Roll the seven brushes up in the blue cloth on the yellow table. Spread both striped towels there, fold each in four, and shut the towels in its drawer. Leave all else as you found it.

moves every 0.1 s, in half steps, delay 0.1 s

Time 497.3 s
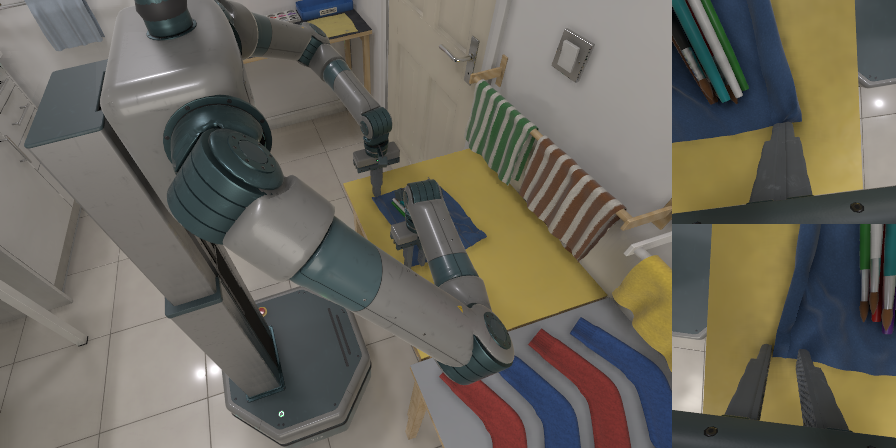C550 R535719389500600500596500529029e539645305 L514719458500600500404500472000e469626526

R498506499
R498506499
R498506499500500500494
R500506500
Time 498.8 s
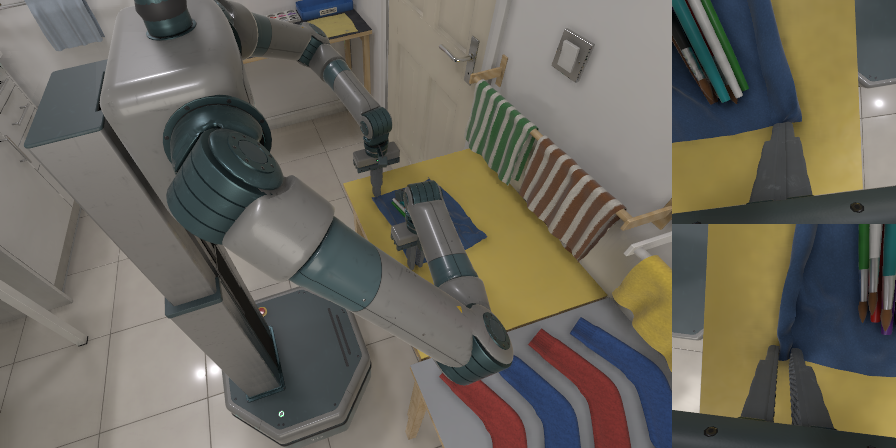C550 R535720390500600500596500529013e539645305 L514719458500600500404500472000e469626526

hold
R501502498
hold
R501504498500500500497
hold
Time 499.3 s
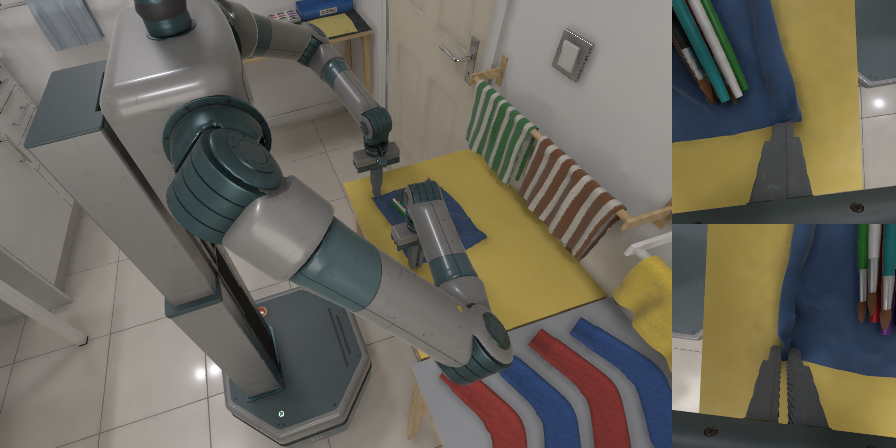C550 R535720390500600500596500529008e539645305 L514719458500600500404500472000e469626526

R501504498
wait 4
R501502498
hold
R501504498
hold
hold
hold
R501502498
hold
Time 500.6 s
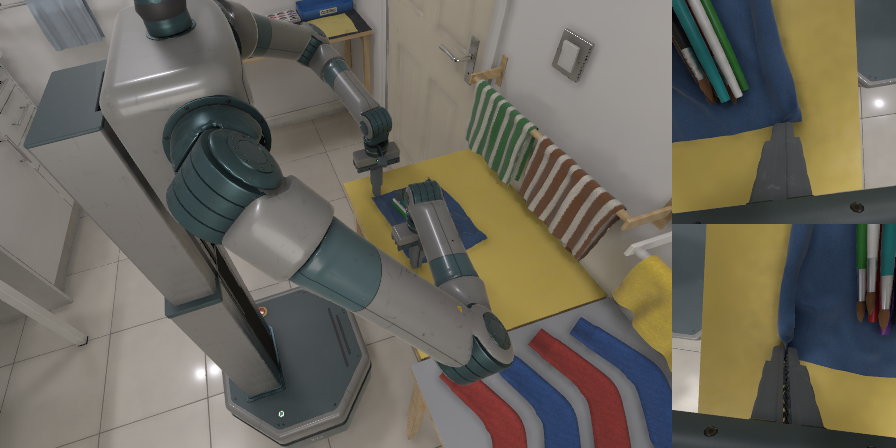C550 R536720390500600501596500529003e539645305 L514719458500600500404500472000e469626526

R501504498
hold
hold
hold
hold
hold
hold
hold
hold
R499502498
hold
hold
R499504498
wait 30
L499494498502500499514
L499490498502500499524
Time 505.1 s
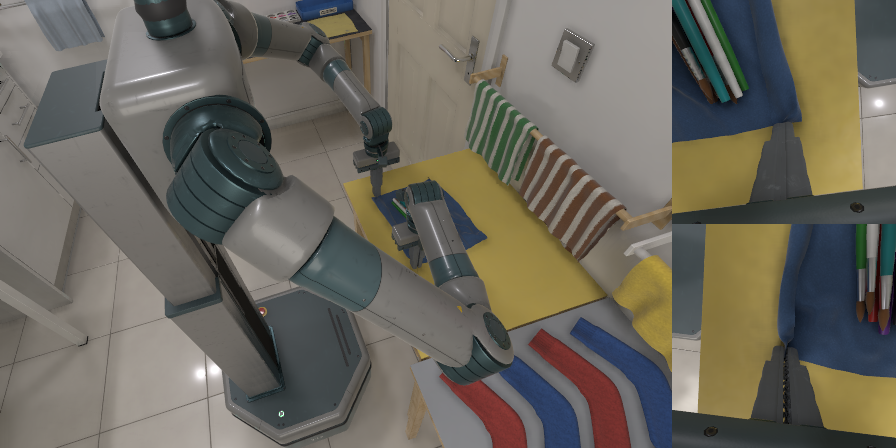C550 R536720390500600501596500529003e539645305 L514719458500600500404500472000e469626526

L498486493
L496484493500500500510
L497484491
L497486491
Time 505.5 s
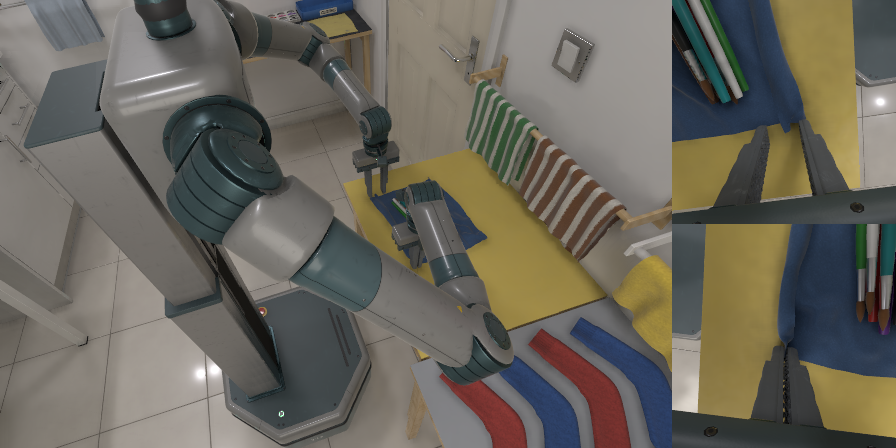C550 R536720390500600501596500529003e539645305 L514717458500600501404500472034e469626526

L498488493
hold
L499496498
hold
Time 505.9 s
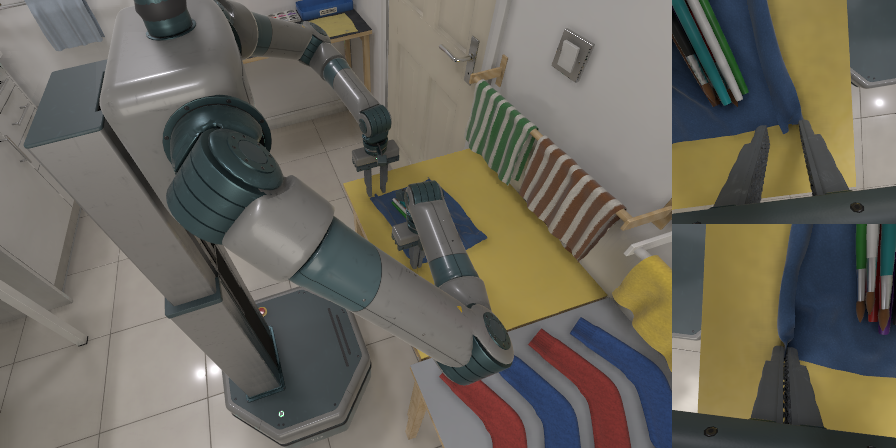C550 R536720390500600501596500529003e539645305 L513716457500600500404500472034e470626526

hold
L495502496500500500503
L492504493500500500495
L486506492
L483506488500500500494
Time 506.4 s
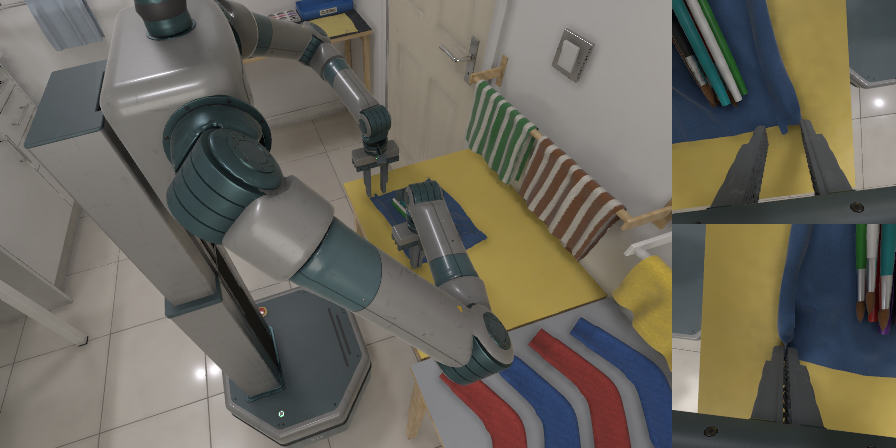C550 R536720390500600501596500529003e539645305 L513716457500600500404500472033e470626526

L481508488
L481510488
L484512491
L490512493
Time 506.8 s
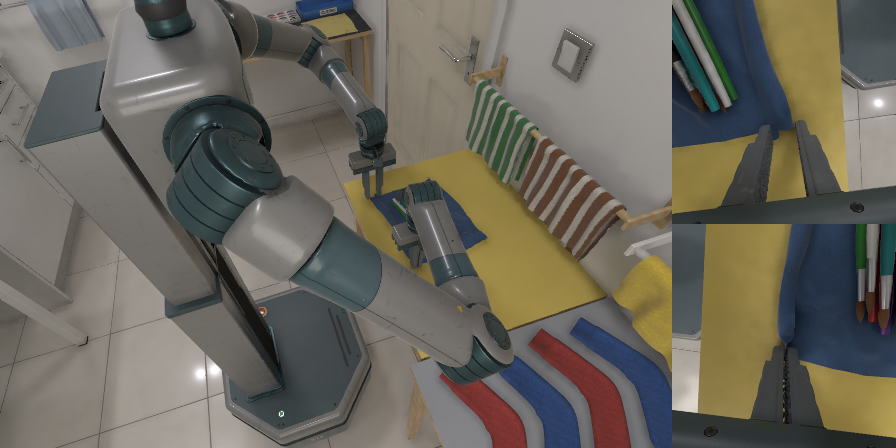C550 R536720390500600501596500529003e539645305 L510717455500600500404500472027e469628525

hold
L499504498500500500503
hold
L498500499500500500496
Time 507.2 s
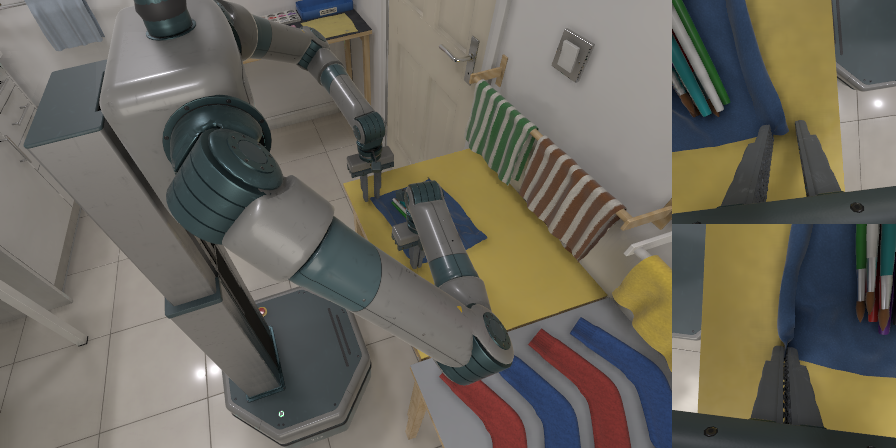C550 R536720390500600501596500529003e539645305 L509719454500600500404500472030e468629525

hold
L498498499
hold
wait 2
L499502498
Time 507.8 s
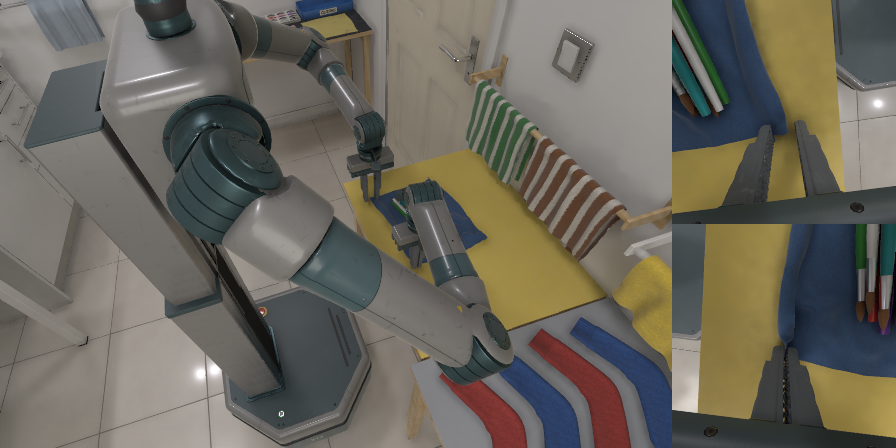C550 R536720390500600501596500529003e539645305 L509719454500600500404500472026e468629525

hold
L499506498
hold
L498506499
L498506499500500500495
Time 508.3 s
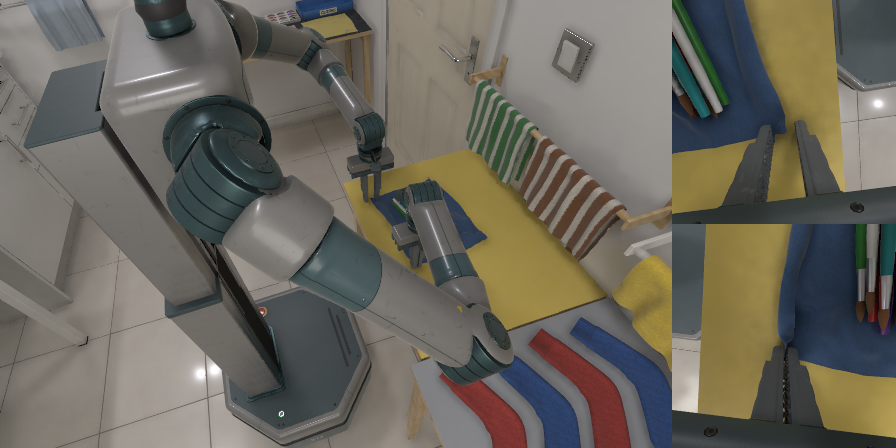C550 R536720390500600501596500529003e539645305 L509720454500600500404500472026e468629525

L500506500
L500504500
hold
L498502499500500500496
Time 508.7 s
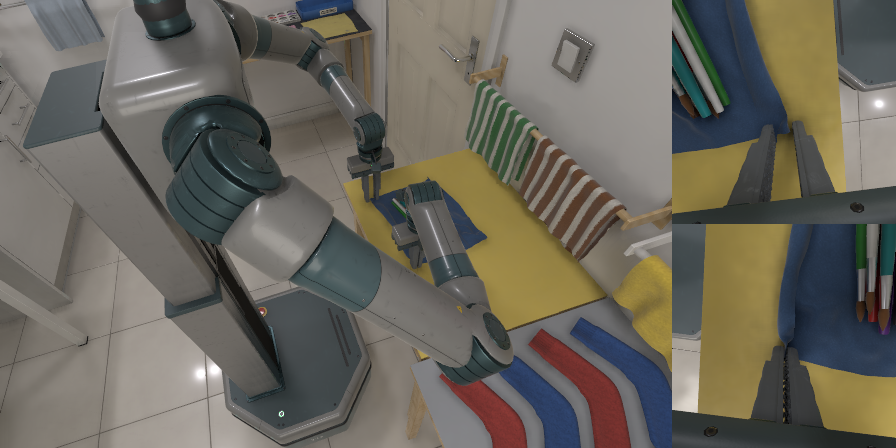C550 R536720390500600501596499529003e539645305 L510720454500600500404500472021e468629525

L500502500
L498504499500500500495
L500504500
hold
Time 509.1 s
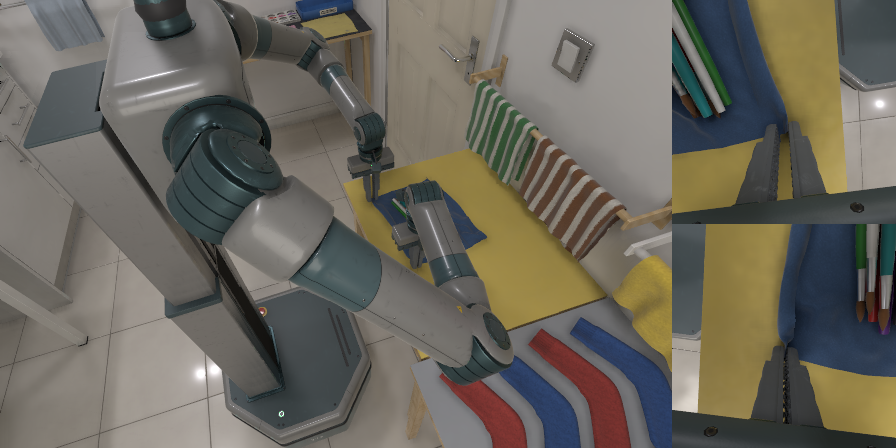C550 R536720390500600501596500529003e539645305 L510720454500600500404500472012e468629525

L498502499
L498502499500500500497
L500502500
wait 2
L500504500501500502497
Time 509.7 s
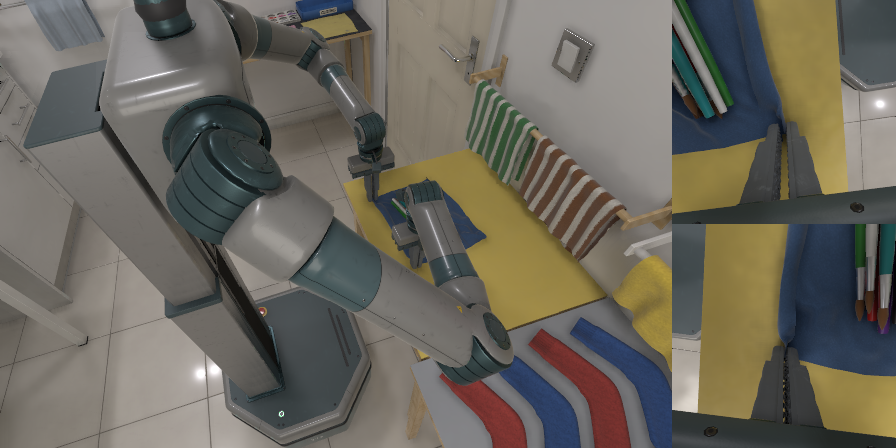C550 R536720390500600501596500529003e539645305 L510720454501600500404501472008e468629525

hold
L500504500500500500505
L500502500500500500500
L500502500500500500495
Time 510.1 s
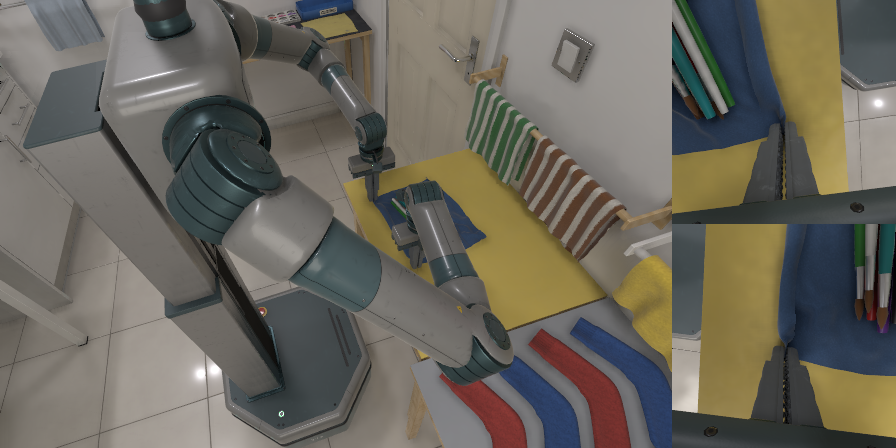C550 R536720390500600501596500529003e539645305 L510720454500600500404500472005e469629524

hold
hold
L500504500
hold
L500502500
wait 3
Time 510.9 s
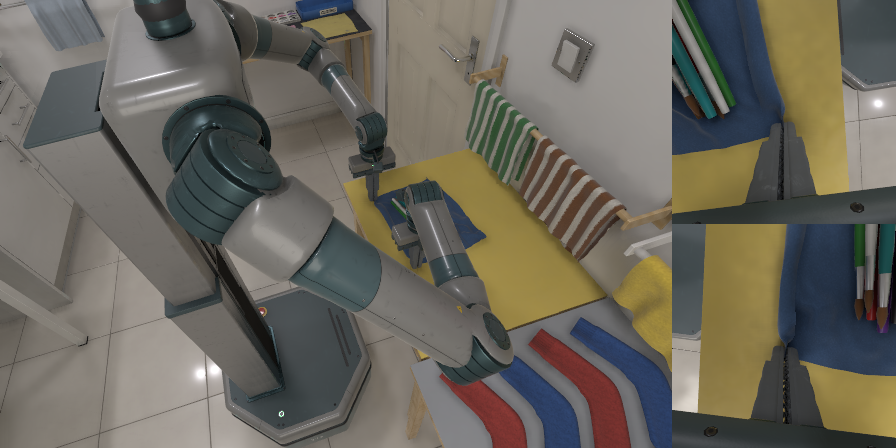C550 R536720390500600501596500529003e539645305 L511720454500600500404500472002e469629524

hold
R502490501 L500496500500498500500
R504478501499498502500 L502488501500496500500
R510468503499496502500 L504480501
R511462503500494500500 L506476502501494498500
R515460505 L508474502
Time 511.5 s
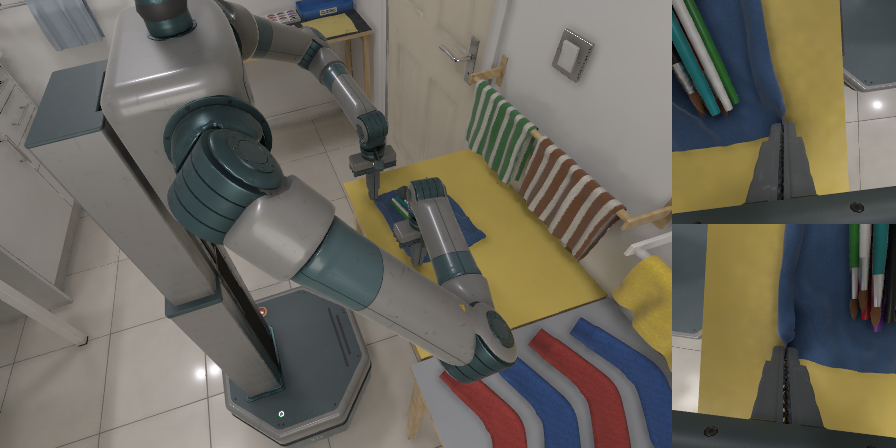C550 R537717390499600500595500530003e540644305 L511718455500600500405500470002e469629525

R517462505500494500500 L510474503500494500500
R519464506 L511476503500494500500
R523466507500496500500 L513478504
R524468509500496500500 L515480505500494500500
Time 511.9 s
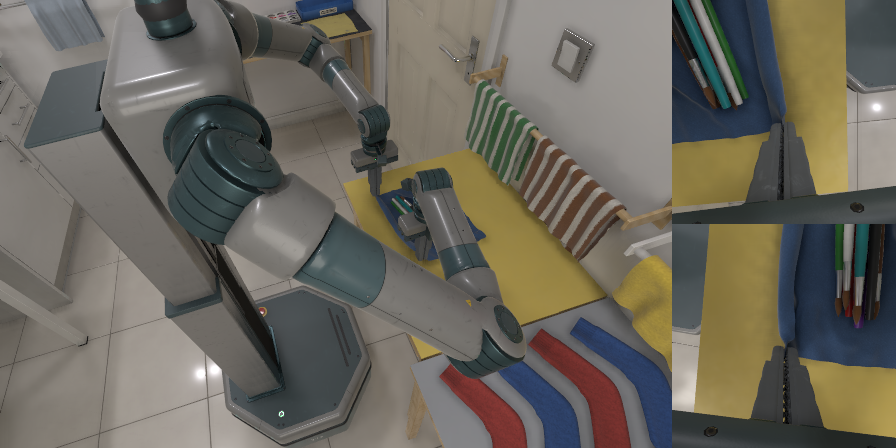C550 R540711391500600501594500533003e543641306 L513714455500600500405500467002e469627525

R526470510500494500500 L515480505
R528472511 L515480505500494500500
R530474511500494500500 L517482505
R530478511 L519484506500494500500
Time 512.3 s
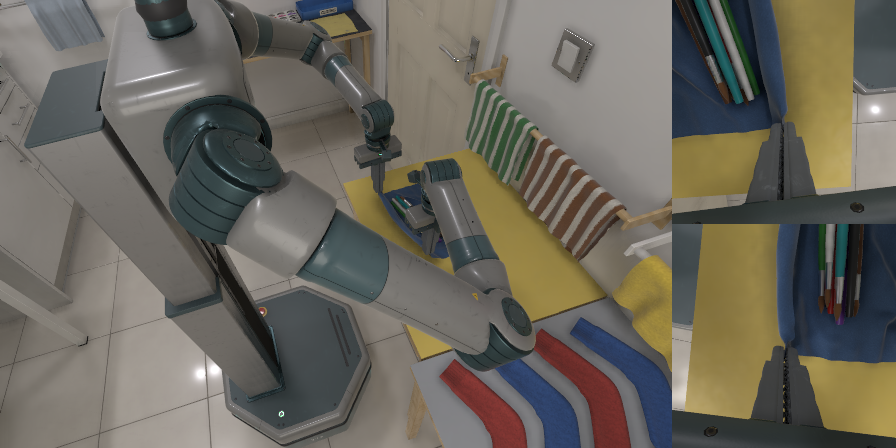C550 R544707393500600500594500535003e545638307 L515712456500600500406500465002e470625526

R532480512500494500500 L521486506
R534482510 L521488506500494500500
R534486510500494500500 L521488506
R536488511 L521490506501494498500
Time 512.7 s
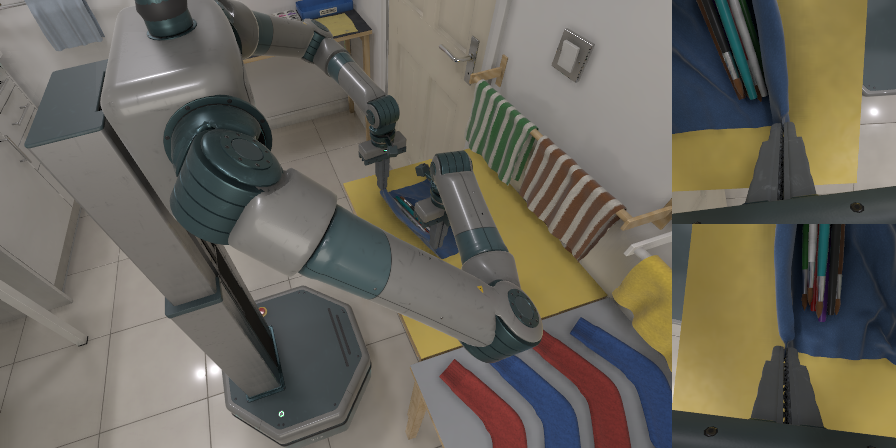C550 R549704395499600500593501538003e548636310 L519710457500600500407500462002e472624526

R536492511501496498500 L521492506
R536494511501496498500 L521496506500494500500
R535500508501494498500 L522498504500494500500
R533502510500494500500 L522500504500494500500
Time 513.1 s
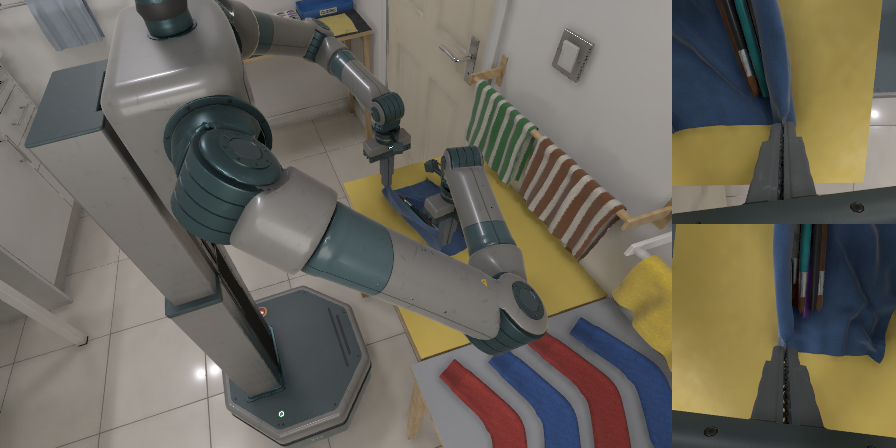C550 R555703397500600500592500540003e550634312 L522709459500600500408500460002e473623526

R533506510500494500500 L520502504501494498500
R530508511500494500500 L519504506502494499500
R528512511 L517504505501494498500
R526516510501494498500 L517506505500494500500
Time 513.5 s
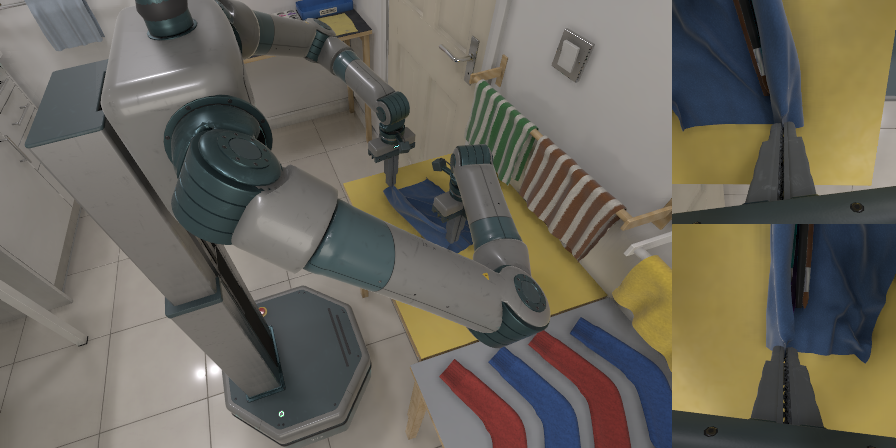C550 R560704399499600500590501543003e551632314 L525709460500600500410500457002e474623525

R524518509 L517506505500494500500
R524520509501494498500 L515510505500494500500
R522522509498494499500 L515510505500494500500
R522522509500494500500 L513512506500494500500
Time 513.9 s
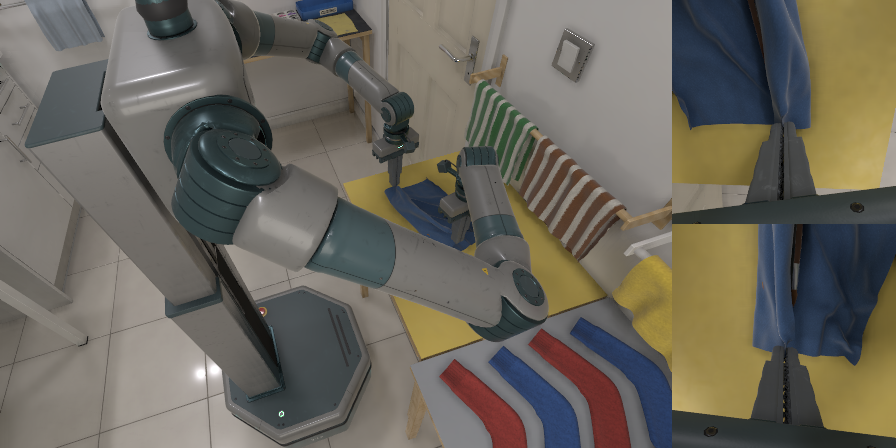C550 R564707400500600500589500546003e551633316 L528711461500600500411500454002e475624524

R520524508500494500500 L513512506500494500500
R519526508 L511514503
R515528507500494500500 L511514503501494498500
R515530507 L510516501501494498500
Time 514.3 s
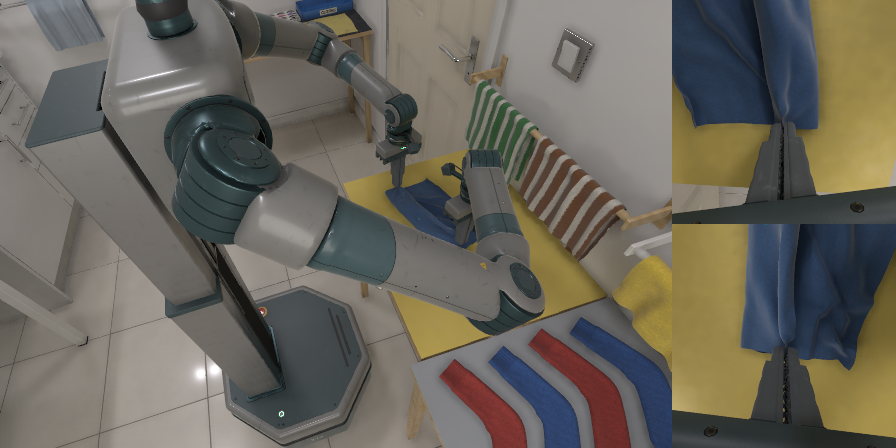C550 R568711402499600500588501548003e551633319 L531713462500600500413500451002e475625523

R511528503501494498500 L508516502
R508520502 L504512501500496500500
L502506501
hold
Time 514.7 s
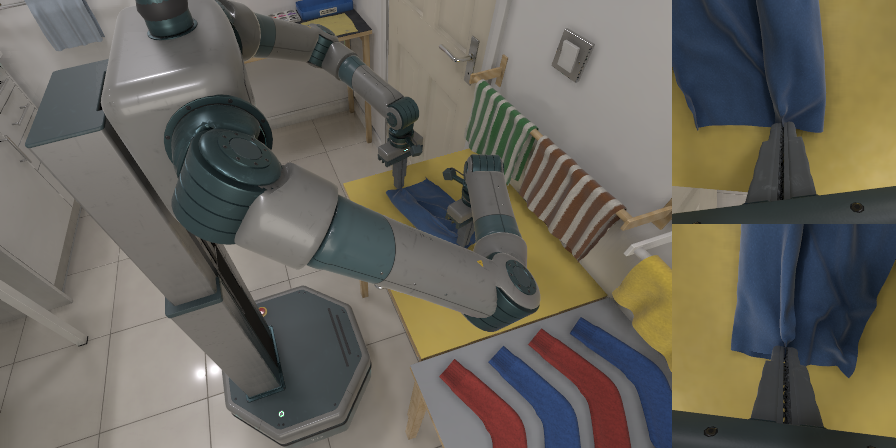C550 R569716403500600500586500551003e550634321 L532715462500600500414500449002e476626522

R501500498
hold
hold
hold
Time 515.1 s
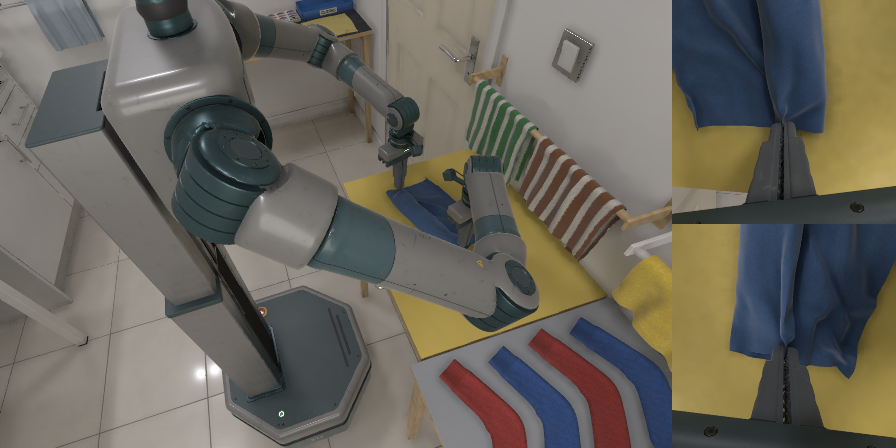C550 R570716403500600500586500551003e550635321 L532716462500600500414500449002e476626522

hold
R495500496 L497502497
R493504496 L495504496
R489506495 L495508496
R489506497499500502519 L495508496500500500520
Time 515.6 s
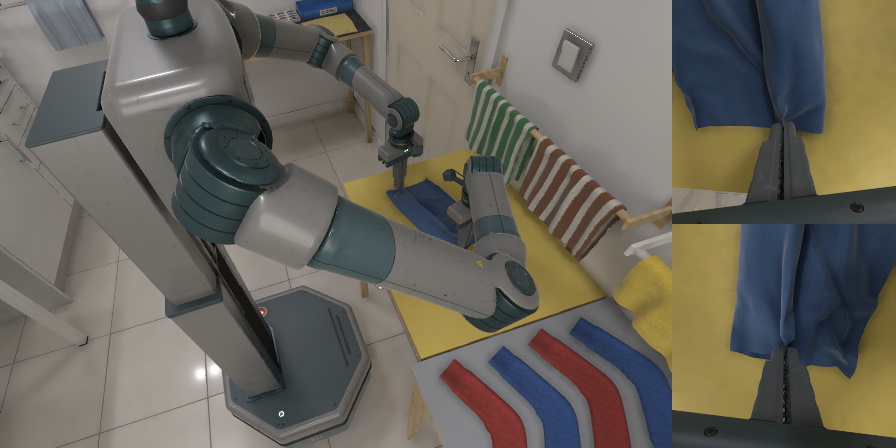C550 R569716403500600500586500551003e550635321 L532716462500600500414500449002e476626522

R490504497
hold
hold
hold
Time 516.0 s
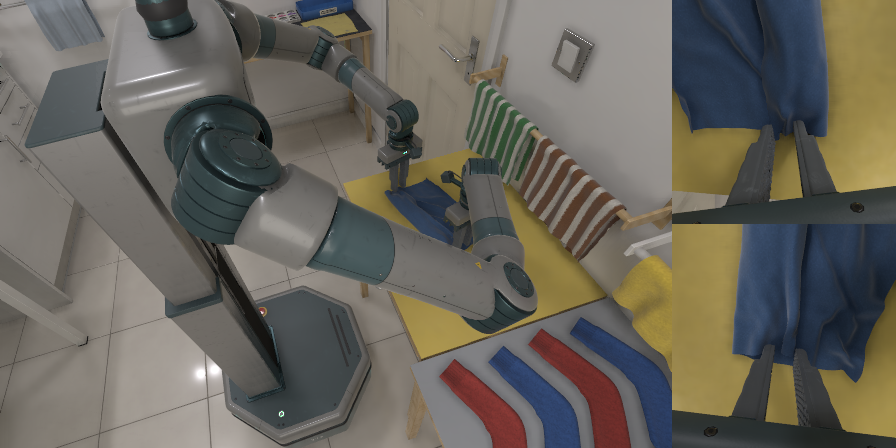C550 R568717402499600500586501551022e550635321 L531717462500600500414500449022e475627522

hold
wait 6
R499492496501502498500 L499490502
R502484494501504498500 L499480504502502501500
R504474493500506500500 L504470507502504501500
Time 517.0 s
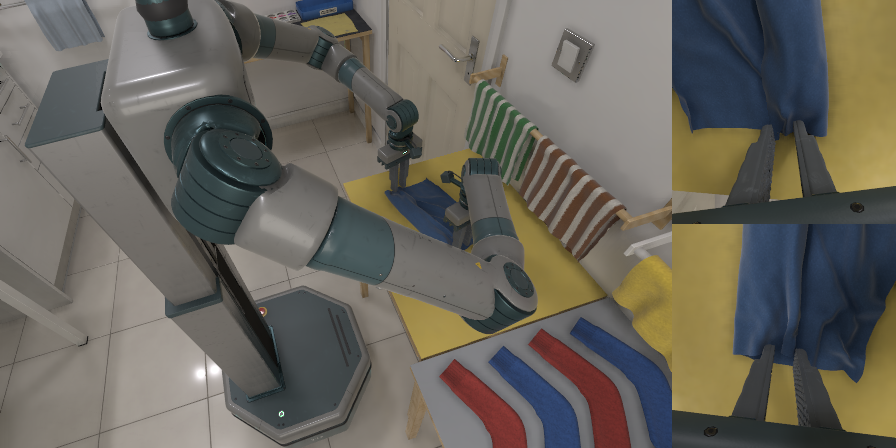C550 R568717402500600500586501550022e550635321 L531717462500600500414500449022e475627522

R508468494500508500500 L509464511500506500500
R513464498500510500500 L519462514500506500500
R519462499500512500505 L526462516500506500505
R526464504500514500500 L537464517500508500500e522470503
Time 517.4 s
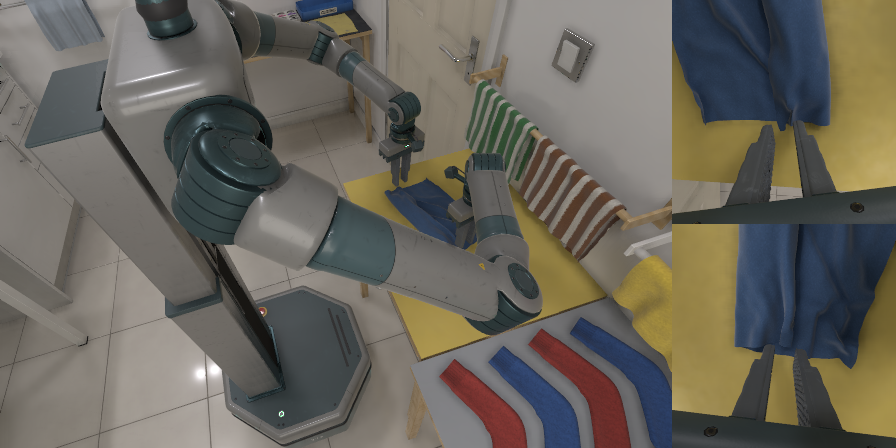C550 R570712401500600500589500546022e551634319 L533712464500600500413500451022e476624523

R534468506500514500500 L544470520500508500504
R539472510500514500500 L551476519500508500500
R542478513500514500500 L552480520500508500500
R543484515500514500500 L553486518500508500500
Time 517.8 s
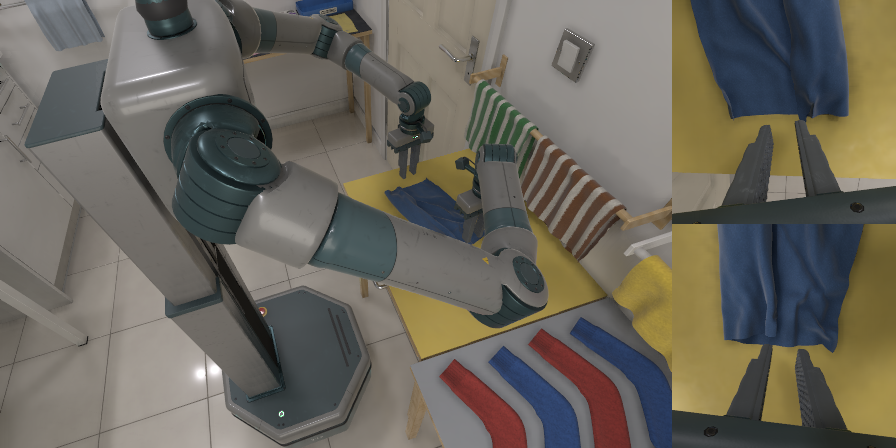C550 R575708403499600500592501540027e552631321 L540708467500600500411500455026e479620524

R541492517500514500500 L553492518501508498503
R537498515500512500505 L548498513501508498500
R533502516501510498503 L545502509501506498503
R528506512501510498500 L538504507500506500500
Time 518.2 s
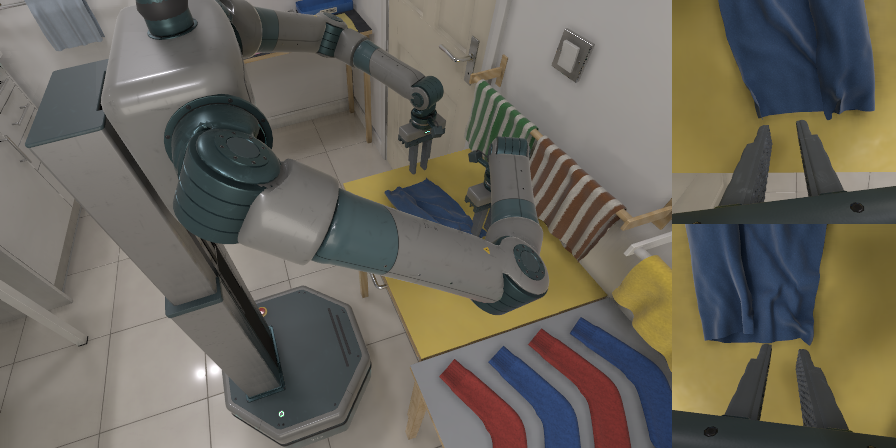C550 R582707405499600500594501533032e553630325 L548707470500600500409500459030e483619522

R522508511501508498500 L530508505
R515506507 L518506501
hold
L502500501
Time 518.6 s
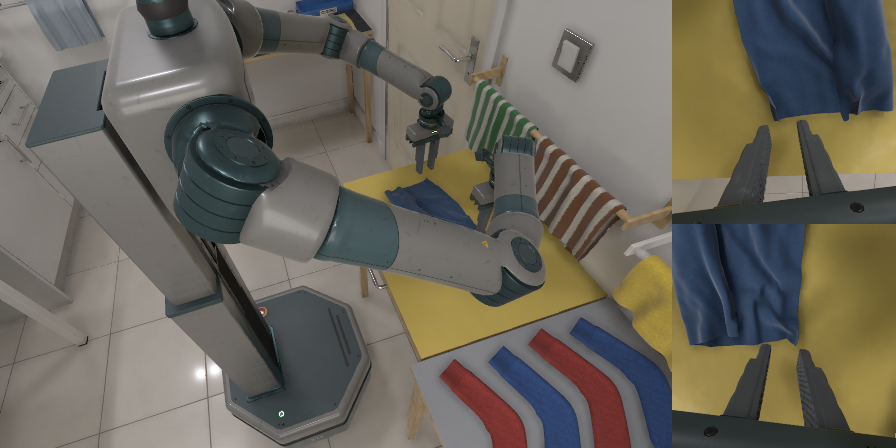C550 R585708407499600500596501529030e553630329 L553708471500600500408499461030e486619519

R498498499
hold
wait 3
R498506499 L499506498500500500503
R499514502500500500503 L501514498500500500497
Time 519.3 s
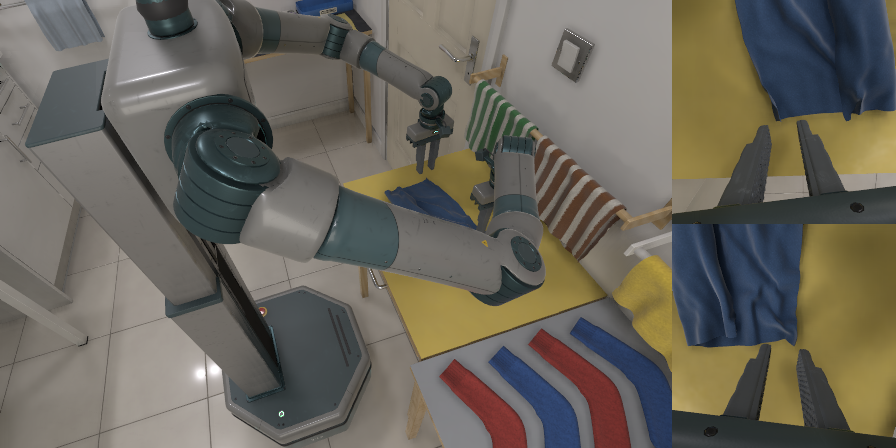C550 R585708407500600500596500529030e553630329 L553708471500600500408500461030e486619519

R501526502 L501526498
R501534504500500500495 L502532499501500498496
R501538504 L503538497
R501540504 L501538496
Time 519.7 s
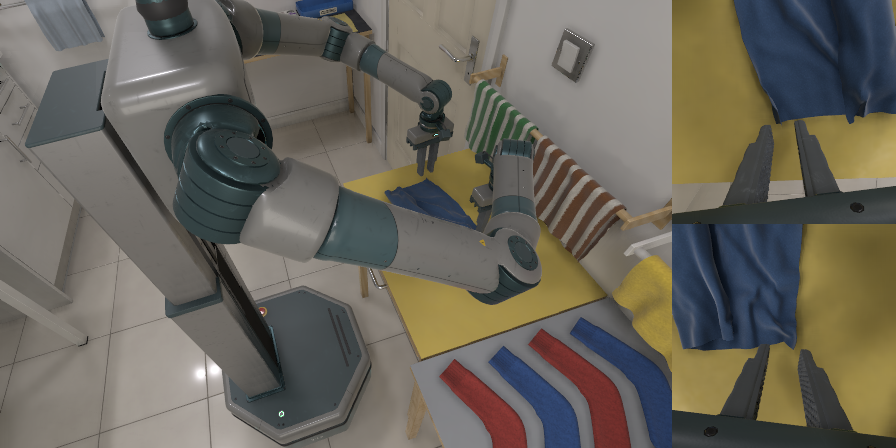C550 R586712408499600500596501529026e553631331 L554712471500600500408500461025e486621518

R501536504 L501536496
R499530502 L501530498
R499518502
R498508499500500500503 L498510499
